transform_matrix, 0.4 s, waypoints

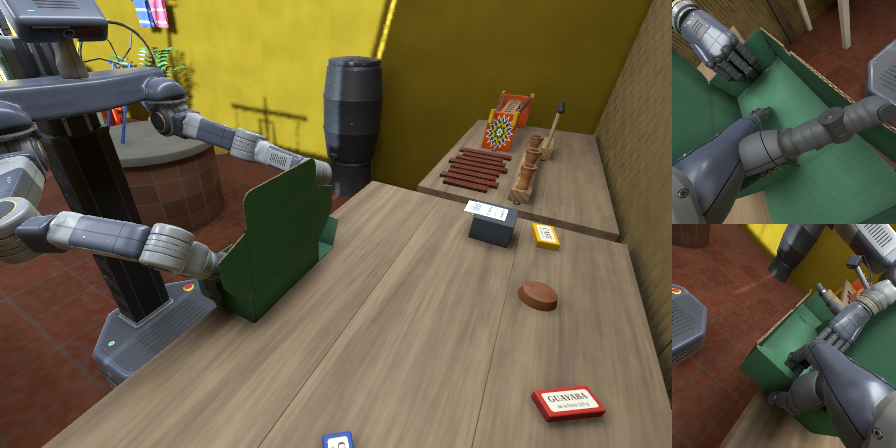R 604 -123 808, 0 0 -100, -15 99 0, 10, tips 17 25 127, 21 52 120, 4 49 117, -12 45 114, -21 42 97. L 649 91 785, 3 18 -98, 7 98 19, 96, tips 122 -1 31, 26 -143 98, 4 -158 95, -17 -145 98, -38 -125 84. Base. Camera 1079 -469 1334, -41 74 -53, 87 49 1
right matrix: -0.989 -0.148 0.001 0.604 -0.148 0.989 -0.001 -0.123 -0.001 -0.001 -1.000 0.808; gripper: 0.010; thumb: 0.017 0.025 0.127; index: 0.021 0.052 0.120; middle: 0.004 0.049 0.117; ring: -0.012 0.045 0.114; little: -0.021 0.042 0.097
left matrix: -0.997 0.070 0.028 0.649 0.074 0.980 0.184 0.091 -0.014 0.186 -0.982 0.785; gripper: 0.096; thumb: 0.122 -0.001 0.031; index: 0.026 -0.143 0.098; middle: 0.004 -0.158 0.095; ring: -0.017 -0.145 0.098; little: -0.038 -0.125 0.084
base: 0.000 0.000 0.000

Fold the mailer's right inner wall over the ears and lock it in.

right matrix: -0.991 -0.131 -0.002 0.606 -0.131 0.991 0.002 -0.127 0.001 0.002 -1.000 0.806; gripper: 0.000; thumb: 0.017 0.044 0.123; index: 0.021 0.045 0.117; middle: 0.005 0.038 0.108; ring: -0.009 0.037 0.108; little: -0.021 0.042 0.098
left matrix: -0.997 0.068 0.020 0.648 0.071 0.968 0.241 0.098 -0.003 0.242 -0.970 0.777; thumb: 0.122 0.000 0.031; index: 0.030 -0.146 0.093; middle: 0.005 -0.144 0.111; ring: -0.018 -0.141 0.101
